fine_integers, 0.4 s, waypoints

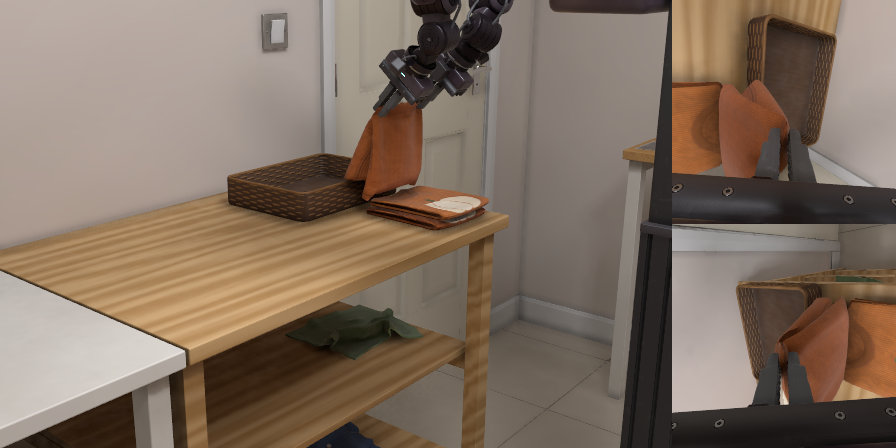R 528 -81 1056, 66 10 -74, -74 -2 -67, 7. L 527 59 1056, 66 2 -75, 75 1 67, 7. Base. Camera -591 1471 1341, 63 -72 -29, -75 -66 -1
52790,-8108,105586,-18133,17136,-5881,723,52668,5906,105633,17826,18189,6947,743,0,0,0

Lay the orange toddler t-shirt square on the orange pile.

49642,-8147,104236,-18005,16987,-6072,648,49431,5925,104254,17690,18057,7087,762,-1,5,-3
